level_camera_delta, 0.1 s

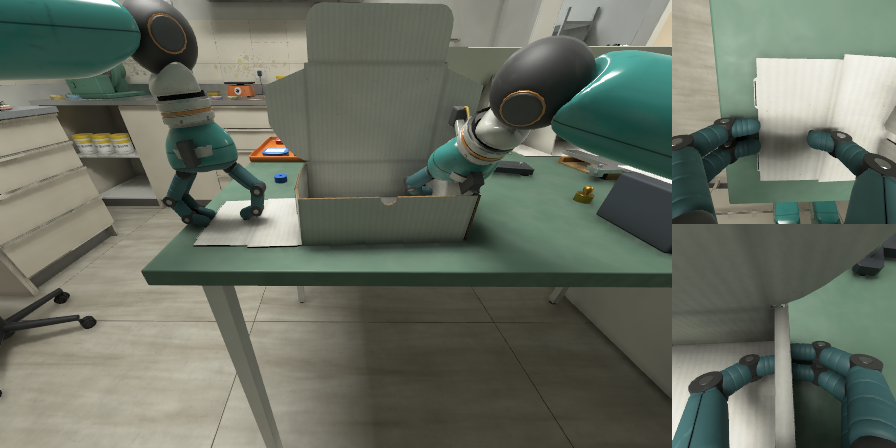R 172 184 404, -4 75 66, 100 0 5, 4, tips 0 -10 128, 12 12 129, -12 12 129. L -174 199 337, 9 100 1, 100 -9 4, 45, tips 0 31 130, 12 -31 131, -12 -31 130. Base. Head 0 32. Camera 201, 0 52 85, 100 0 0

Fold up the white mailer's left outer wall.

R501518499500500500496t500509495i500491496m500491496 L505502502500500500501t500500500i500500500m500500500 B500500500
